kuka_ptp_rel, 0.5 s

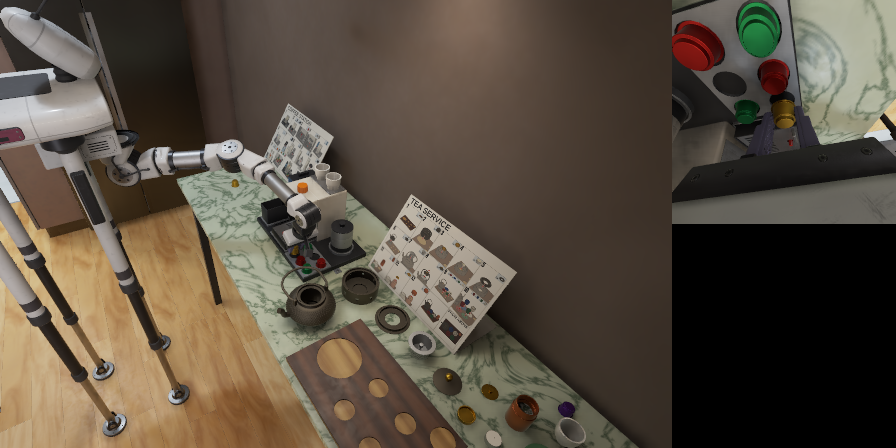R joints 24 98 109 60 78 103 11, 648 -424 63, 1 42 -91, -100 2 0, 29. Torso joints 670. Base. Camera 184 -1313 964, 46 64 -62, 83 -55 4

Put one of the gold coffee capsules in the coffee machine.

PTP_REL {A1 0.09, A2 -0.36, A3 0.12, A4 -0.08, A5 0.19, A6 -0.27, A7 -0.07}
GRIP(24.1)
